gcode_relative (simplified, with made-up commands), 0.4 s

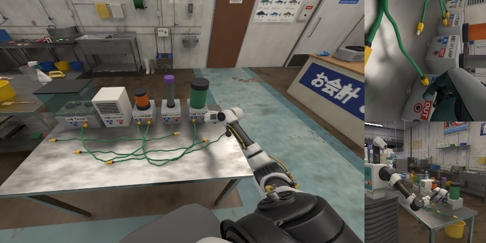R 554 -453 88, 53 -35 -77, 50 87 -5, 23, tips 15 21 124, 15 73 125, 6 44 74, -10 41 66, -22 39 59. Base. Head -24 42. Camera 83 -40 659, 66 -30 -69, -41 -91 1

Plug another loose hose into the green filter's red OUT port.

G91 G1 X-39.0 Y-42.1 Z8.8 A-5.5 B-0.7 C-15.2 S22.6
